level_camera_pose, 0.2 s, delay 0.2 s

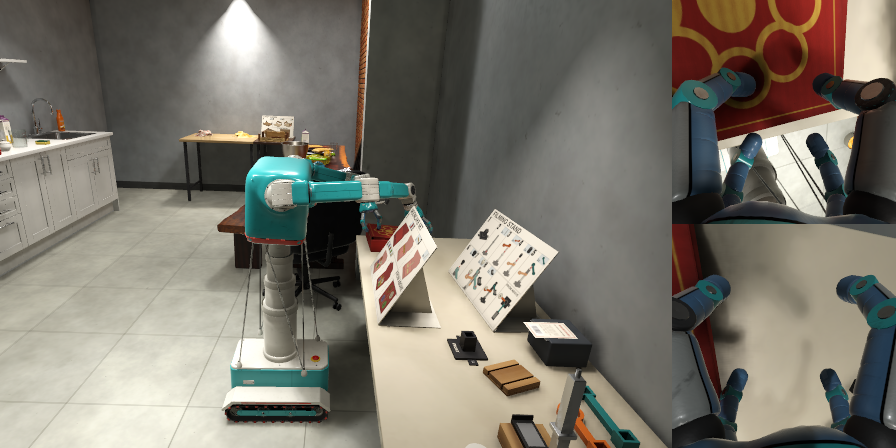R 404 634 1793, 40 90 16, 74 -22 -63, 100, tips 0 -57 123, 56 0 123, 0 56 123, -56 0 123. L 185 616 1755, 23 90 -37, 65 -43 -63, 60, tips 0 37 123, 37 0 123, 0 -36 123, -36 0 123. Base. Camera 700, 1 32 95, 100 -3 0
R601658698540590516574478437100t500500500i500500500m500500500r500500500 L546654689523590463565457437060t500500500i500500500m500500500r500500500 B500500500

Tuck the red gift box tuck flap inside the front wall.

R601659698540590516574478437104t500496499 L546658689527589463563455437060i502500501r499500500
